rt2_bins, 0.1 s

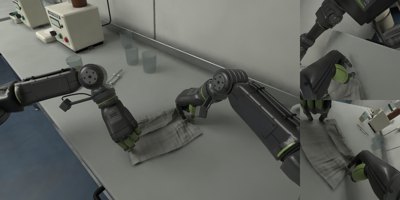R 456 -360 14, 9 -7 -99, 61 79 -1, 0, tips 16 37 123, 16 58 124, 6 44 68, -10 41 60, -22 40 55. L 349 -170 15, 12 -25 -96, 90 43 0, 9, tips 15 -29 124, 15 -63 125, 7 -43 75, -10 -40 66, -21 -39 59. Camera 1 -266 489, 76 5 -65, 3 -100 -4

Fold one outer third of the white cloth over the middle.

0 128 129 131 128 128 128 249 128 128 128 128 128 128 128 128 128 128 128 128 128 128 128 128 128 131 128 128 128 228 128 128 128 128 128 128 128 128 128 128 128 128 128 128 128
